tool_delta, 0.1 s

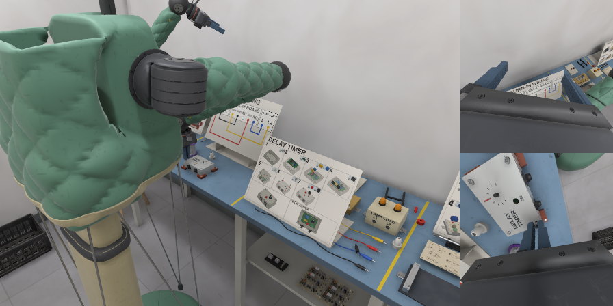R -229 771 1341, 0 100 0, -79 0 -61, 8. L -52 184 1527, 83 51 25, 23 9 -97, 110. Base. Camera 840, 0 49 87, 100 1 0

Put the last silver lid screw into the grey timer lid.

R500501505500500500493 L500500500500500500500 B500500500
